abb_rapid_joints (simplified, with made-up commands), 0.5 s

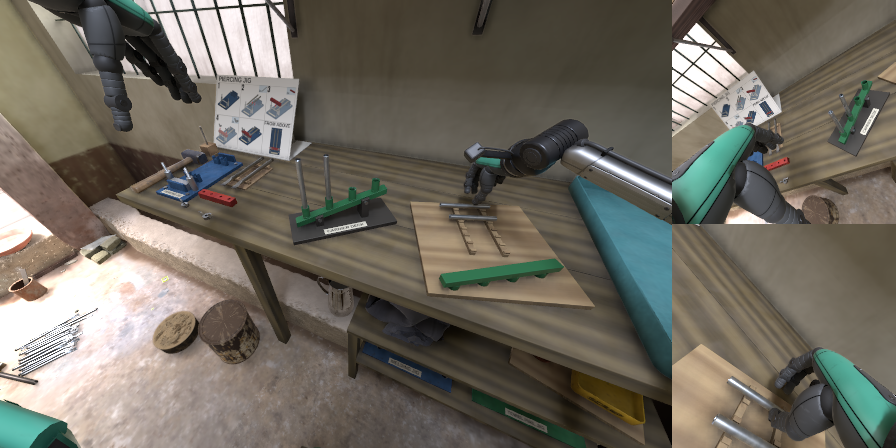R joints 85 41 -70 78 54 -59 34, 703 -206 917, 12 1 -99, 99 10 12, 25, tips 15 27 125, 24 67 126, 6 67 125, -10 41 65, -21 39 59. L joints 129 76 -74 113 91 -98 37, 440 311 1181, 0 0 -100, -100 0 0, 96, tips 15 12 123, 21 -106 124, 4 -106 125, -13 -107 122, -28 -104 102. Torso joints 204. Base. Camera 164 19 1259, 73 18 -66, 20 -98 -4
T_ROB_R: MoveAbsJ [84.8,41.3,-70.4,78.5,53.6,-58.7,33.9], v10, fine, tool0;
T_ROB_R: g_MoveTo 25.2;
T_ROB_R: Set_thumb [15.1,26.6,124.6];
T_ROB_R: Set_index [23.9,66.7,125.6];
T_ROB_R: Set_middle [6.4,66.8,125.4];
T_ROB_R: Set_ring [-10.3,40.7,65.5];
T_ROB_R: Set_little [-21.4,39.5,59.3];
T_ROB_L: MoveAbsJ [129.0,76.2,-74.5,113.4,91.4,-97.9,36.9], v10, fine, tool0;
T_ROB_L: g_MoveTo 96.0;
T_ROB_L: Set_thumb [15.1,12.0,123.1];
T_ROB_L: Set_index [21.1,-105.7,124.2];
T_ROB_L: Set_middle [4.0,-106.2,125.3];
T_ROB_L: Set_ring [-12.5,-106.9,121.5];
T_ROB_L: Set_little [-28.1,-104.4,102.2];
Set_torso [204.0];
Set_base [0.0,0.0,0.0];

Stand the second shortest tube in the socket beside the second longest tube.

T_ROB_R: MoveAbsJ [84.0,41.3,-70.3,78.6,52.7,-58.3,34.2], v20, fine, tool0;
T_ROB_R: Set_thumb [15.3,26.5,124.6];
T_ROB_R: Set_index [23.8,66.8,125.6];
T_ROB_R: Set_middle [6.4,66.9,125.4];
T_ROB_R: Set_ring [-10.4,40.7,64.8];
T_ROB_R: Set_little [-21.1,39.5,59.3];
